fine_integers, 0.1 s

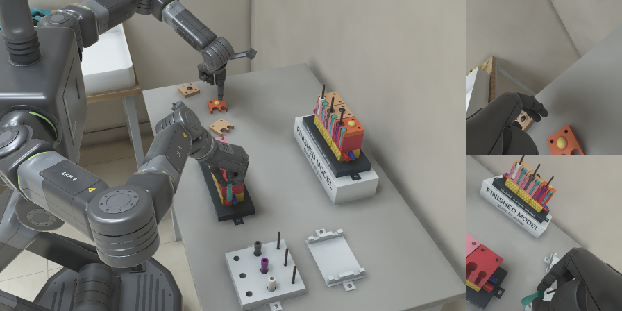R 426 -132 186, 1 0 -100, 98 20 1, 2, tips 15 34 124, 16 56 126, 6 45 63, -10 42 56, -22 42 51. L 419 390 74, 0 0 -100, 16 -99 0, 72, tips 15 -3 124, 24 -90 126, 7 -90 125, -10 -40 66, -22 -39 59. Base. Camera 381 -965 1037, 5 73 -68, 100 -7 -1
42554,-13224,18583,19801,24301,80,180,1526,3361,12421,1619,5619,12610,636,4463,6308,-1019,4207,5629,-2177,4158,5148,41912,39006,7439,31289,2458,-56,7239,1460,-279,12446,2358,-9006,12558,660,-9031,12537,-971,-4004,6598,-2175,-3949,5898,0,0,0

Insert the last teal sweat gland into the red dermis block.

41670,-7013,18586,19762,24260,153,14,1686,4534,12084,1819,4366,12137,632,4404,6358,-1018,4257,5572,-2107,4071,5221,41922,39021,7457,31290,2424,-47,7242,1467,-322,12447,2355,-9025,12557,656,-9049,12539,-975,-4002,6605,-2134,-3956,5819,-4,5,2
